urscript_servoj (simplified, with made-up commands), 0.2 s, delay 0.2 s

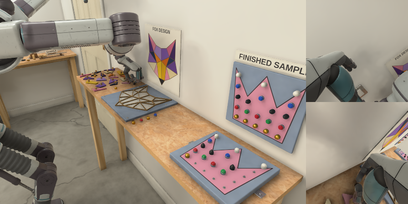R joints 121 18 -109 104 65 -100 142, 690 11 851, -1 2 -100, 59 -81 -2, 0, tips 22 44 132, 27 71 136, 9 55 93. L joints 149 46 -72 133 73 -102 80, 559 94 1346, 36 3 -93, -93 1 -36, 119, tips 22 14 152, 30 -130 154, 6 -130 154. Torso joints 410. Base. Camera 250 -1147 1346, 39 80 -46, 89 -45 -3
right: servoj([2.1199, 0.3143, -1.9056, 1.8127, 1.1335, -1.7369, 2.4737])
right: rq_move(255)
right: set_thumb([0.022, 0.044, 0.132])
right: set_index([0.027, 0.071, 0.136])
right: set_middle([0.009, 0.055, 0.093])
left: servoj([2.5928, 0.8107, -1.2576, 2.3201, 1.2734, -1.7763, 1.4026])
left: rq_move(0)
left: set_thumb([0.022, 0.014, 0.152])
left: set_index([0.030, -0.130, 0.154])
left: set_middle([0.006, -0.130, 0.154])
set_torso([0.410])
set_base([0.000, 0.000, 0.0000])

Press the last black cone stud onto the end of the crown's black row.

right: servoj([2.1139, 0.3017, -1.9228, 1.8083, 1.1185, -1.7455, 2.4864])
right: set_thumb([0.025, 0.046, 0.132])
right: set_index([0.028, 0.066, 0.134])
right: set_middle([0.009, 0.055, 0.091])
left: servoj([2.5943, 0.8089, -1.2571, 2.3183, 1.2741, -1.7774, 1.4021])
set_base([0.000, 0.000, 0.0001])
